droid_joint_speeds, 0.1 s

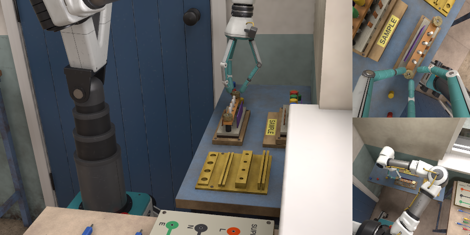R joints 112 26 -105 116 105 -86 -94, 489 -47 94, -9 -15 -98, -100 1 9, 29, tips 0 -20 200, 19 11 199, -17 10 200. Torso joints 280. Base. Camera 668 -1286 569, -25 88 -41, 97 25 -7

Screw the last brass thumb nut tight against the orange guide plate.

[-0.07, 0.29, 0.06, 0.25, -0.26, 0.27, -0.32, 0.84, 0.000, 0.000, 0.000, 0.000, 0.000, 0.000, 0.000, 0.000, 0.000, 0.000, 0.000, 0.000, 0.00]
